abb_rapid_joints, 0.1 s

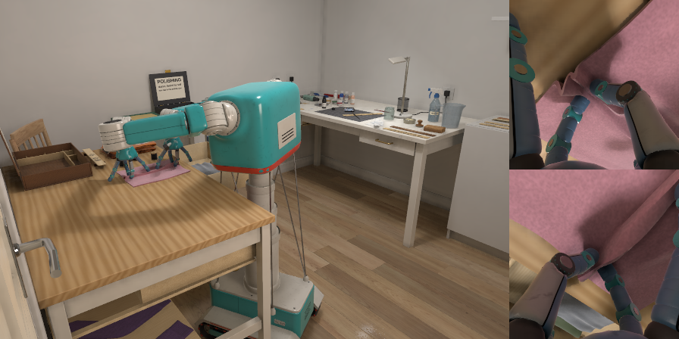R joints 81 7 -70 83 75 -93 115, 385 76 815, 1 0 -100, 90 -44 1, 3, tips 0 -3 124, 83 0 117, 0 14 124, -79 0 120. L joints 70 58 -69 100 -97 84 28, 478 260 814, 0 0 -100, 89 -45 0, 5, tips 0 4 122, 81 0 120, 0 -15 123, -81 0 119. Torso joints 366. Base. Camera -638 1358 1383, 41 -84 -35, -90 -43 -2
T_ROB_R: MoveAbsJ [81.3,7.3,-70.0,82.9,74.7,-92.6,115.1], vmax, fine, tool0;
T_ROB_R: g_MoveTo 3.4;
T_ROB_R: Set_thumb [0.0,-3.2,123.6];
T_ROB_R: Set_index [83.2,0.0,117.1];
T_ROB_R: Set_middle [0.0,13.5,123.8];
T_ROB_R: Set_ring [-79.1,0.0,120.1];
T_ROB_L: MoveAbsJ [69.9,58.5,-68.8,99.8,-96.7,83.9,28.3], vmax, fine, tool0;
T_ROB_L: g_MoveTo 5.0;
T_ROB_L: Set_thumb [0.0,3.8,122.5];
T_ROB_L: Set_index [81.4,0.0,119.7];
T_ROB_L: Set_middle [0.0,-14.6,123.3];
T_ROB_L: Set_ring [-81.3,0.0,119.2];
Set_torso [365.7];
Set_base [0.0,0.0,0.0];

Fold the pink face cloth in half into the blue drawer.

T_ROB_R: MoveAbsJ [81.3,7.2,-70.1,82.5,74.9,-92.6,114.9], vmax, fine, tool0;
T_ROB_R: g_MoveTo 0.0;
T_ROB_R: Set_thumb [0.0,10.8,114.6];
T_ROB_R: Set_index [80.0,0.0,118.9];
T_ROB_R: Set_middle [0.0,-7.5,111.8];
T_ROB_R: Set_ring [-75.2,0.0,121.5];
T_ROB_L: MoveAbsJ [69.7,58.4,-68.9,99.6,-96.9,83.6,28.2], vmax, fine, tool0;
T_ROB_L: g_MoveTo 0.0;
T_ROB_L: Set_thumb [0.0,-8.2,115.5];
T_ROB_L: Set_index [84.7,0.0,117.3];
T_ROB_L: Set_middle [0.0,6.4,112.3];
T_ROB_L: Set_ring [-77.3,0.0,121.2];
